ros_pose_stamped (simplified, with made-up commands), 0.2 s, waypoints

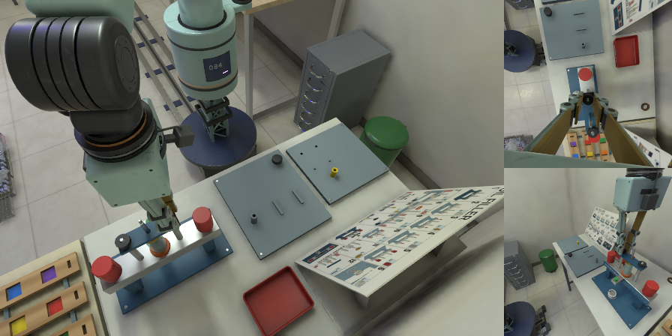R 840 -433 248, 0 0 -100, 96 -27 0, 25. Base. Camera 1125 -412 764, -48 28 -83, 51 86 0
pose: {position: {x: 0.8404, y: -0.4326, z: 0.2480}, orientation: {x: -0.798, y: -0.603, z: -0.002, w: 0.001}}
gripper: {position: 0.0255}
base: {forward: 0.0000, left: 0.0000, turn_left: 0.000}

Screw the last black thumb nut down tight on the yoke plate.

pose: {position: {x: 0.8401, y: -0.4326, z: 0.2482}, orientation: {x: -0.827, y: -0.562, z: -0.002, w: 0.001}}
gripper: {position: 0.0184}
base: {forward: -0.0001, left: 0.0000, turn_left: 0.000}
